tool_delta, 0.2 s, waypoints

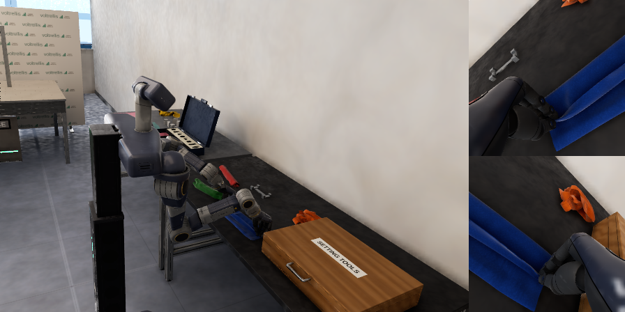R 186 924 1488, 0 100 0, 80 0 60, 0, tips 13 41 125, 17 50 125, 4 48 126, -13 48 122, -28 49 110. L 42 924 1705, 0 100 0, -86 0 -51, 0, tips 14 -40 125, 24 -49 125, 3 -49 126, -12 -47 121, -28 -49 110. Base. Camera 1799, 3 35 94, 100 -8 0

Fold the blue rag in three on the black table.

R500499499499500500501t505522491i502486495m501494497r500500500l500500500 L500501499501500500501t504476491i496513495m501507497r500500500l500500500 B500500500
